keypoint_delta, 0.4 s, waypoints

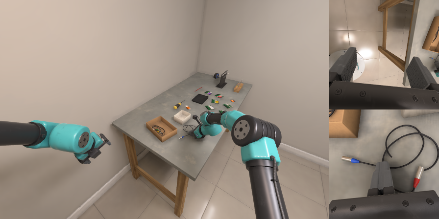R 192 697 717, -55 69 47, 64 0 77, 0. L -290 480 390, -3 88 47, 68 -33 66, 94. Camera 719, 0 56 83, 100 0 0

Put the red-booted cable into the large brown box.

R503482504497500497503500504 L500500500
